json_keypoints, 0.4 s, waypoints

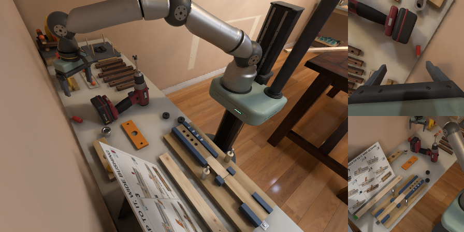R 703 -274 151, 6 -4 -100, 87 49 4, 100. Base. Camera 767 380 588, -46 -52 -71, -80 60 8
{"arm": {"points": [695.8, -268.8, 270.7, 651.2, -303.0, 148.9, 755.6, -244.4, 153.1]}, "base": [0.0, 0.0, 0.000]}

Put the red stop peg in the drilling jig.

{"arm": {"points": [715.4, -253.5, 167.1, 670.8, -287.7, 45.4, 775.2, -229.1, 49.6]}, "base": [0.0, -0.4, 0.000]}
